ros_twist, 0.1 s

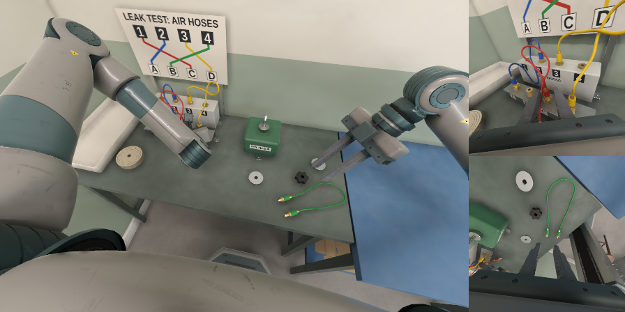R 417 -167 983, -22 43 -87, -89 -45 0, 34. L 589 311 888, 75 50 -42, 55 -83 0, 34. Camera 127 15 1402, 56 12 -82, 20 -98 0

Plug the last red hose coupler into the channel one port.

right_twist: {linear: {x: -0.001, y: 0.000, z: 0.000}, angular: {x: 0.00, y: 0.00, z: 0.00}}
right_gripper: {position: 0.034}
left_twist: {linear: {x: -0.034, y: -0.020, z: 0.031}, angular: {x: 0.00, y: 0.00, z: 0.00}}
left_gripper: {position: 0.034}
